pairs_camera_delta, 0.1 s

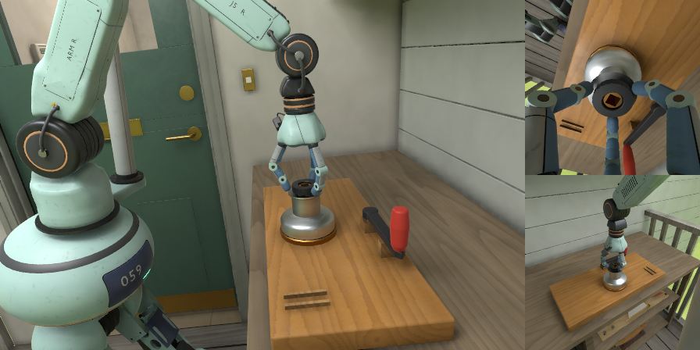R 88 17 681, 11 93 35, 99 -9 -7, 58, tips 0 -37 146, 32 19 146, -32 19 146. Camera 414, -11 -93 -34

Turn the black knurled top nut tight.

position x=+0 y=+0 z=+0 rotation rx=-2.9 ry=-24.2 rz=-9.0 grip=+1 thumb thumb_x=+0 thumb_y=+1 thumb_z=+0 index index_x=-1 index_y=+0 index_z=+0 middle middle_x=+0 middle_y=+0 middle_z=+0
